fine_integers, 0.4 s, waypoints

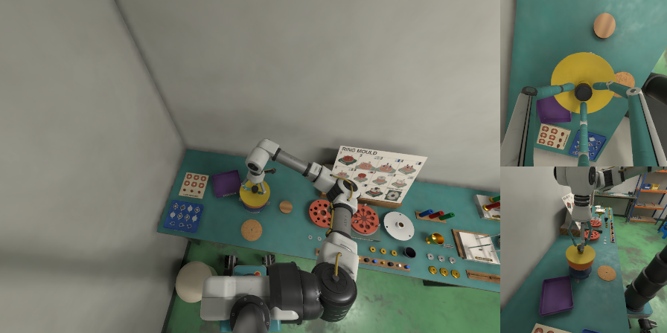R 479 -32 201, 0 1 -100, -94 34 0, 44, tips 0 -28 199, 25 14 199, -24 14 200. Base. Camera 43 -7 1225, 48 0 -88, -1 -100 0
47860,-3241,20060,-17963,25708,60,4355,0,-2809,19913,2456,1396,19946,-2447,1398,19970,0,0,0

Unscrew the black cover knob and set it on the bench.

47843,-3199,19997,-5171,30943,51,3338,0,-2314,19912,2048,1191,19946,-1828,1025,19969,68,57,4
